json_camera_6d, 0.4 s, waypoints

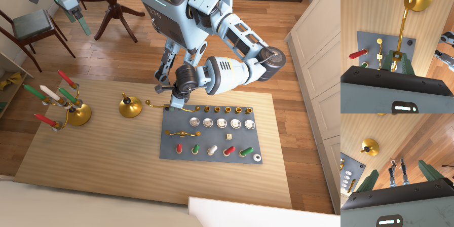R -381 -370 659, 2 42 91, -72 -62 31, 110. L 9 -37 718, -22 38 90, 16 -89 42, 24. Base. Camera 837, -3 -42 -91
{"right": {"position": [-0.381, -0.370, 0.659], "rotation": [-0.693, 0.661, -0.288, -0.721, -0.621, 0.308], "gripper": 0.110}, "left": {"position": [0.009, -0.037, 0.718], "rotation": [-0.962, -0.235, -0.139, 0.157, -0.893, 0.423], "gripper": 0.024}, "base": [0.000, 0.000, 0.000]}

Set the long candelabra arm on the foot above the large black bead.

{"right": {"position": [-0.381, -0.371, 0.659], "rotation": [-0.693, 0.661, -0.288, -0.721, -0.621, 0.309], "gripper": 0.110}, "left": {"position": [-0.132, -0.090, 0.714], "rotation": [-0.953, -0.274, -0.128, 0.198, -0.886, 0.420], "gripper": 0.010}, "base": [0.000, 0.000, 0.000]}
